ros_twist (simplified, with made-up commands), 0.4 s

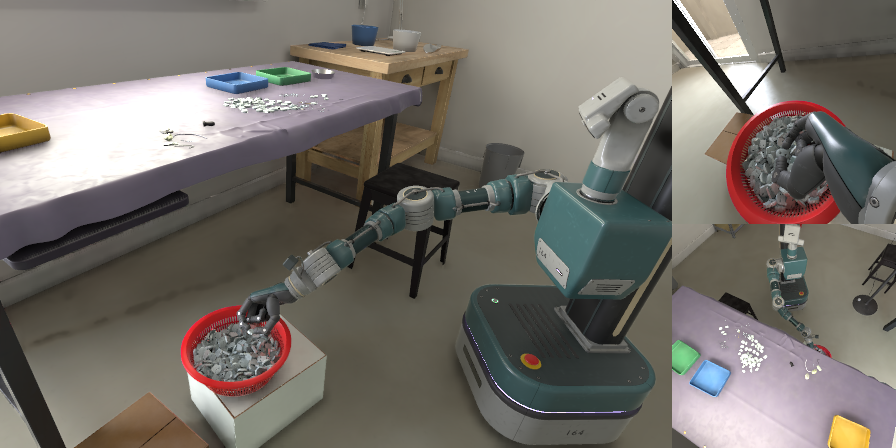R 807 83 296, 32 68 -66, 83 -54 -15, 5, tips 18 32 107, 19 59 108, 6 45 63, -10 43 57, -22 42 51. Camera 705 762 994, -9 -86 -50, -100 6 8

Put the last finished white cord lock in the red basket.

twist: {linear: {x: 0.004, y: 0.003, z: -0.028}, angular: {x: 0.00, y: -0.01, z: 0.01}}
gripper: {position: 0.005}
thumb: {thumb_x: 0.001, thumb_y: -0.009, thumb_z: 0.006}
index: {index_x: -0.002, index_y: 0.016, index_z: 0.007}
middle: {middle_x: 0.000, middle_y: 0.000, middle_z: 0.000}
ring: {ring_x: 0.000, ring_y: 0.001, ring_z: 0.000}
little: {little_x: -0.001, little_y: 0.002, little_z: -0.001}
